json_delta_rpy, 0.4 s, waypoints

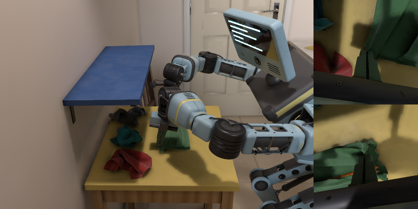R 618 -82 58, 16 1 -99, 0 -100 -1, 2. L 644 110 38, 22 0 -97, -97 -1 -22, 2. Base. Camera 561 1156 715, 8 -90 -44, -100 -6 -5

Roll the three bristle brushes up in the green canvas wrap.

{"right": {"position": {"x": -7.8, "y": -6.1, "z": 35.2}, "rotation": {"roll": 0.0, "pitch": -3.1, "yaw": 0.0}, "grip": 0.03}, "left": {"position": {"x": -23.5, "y": -2.5, "z": 30.3}, "rotation": {"roll": 0.0, "pitch": -1.0, "yaw": 0.0}}}
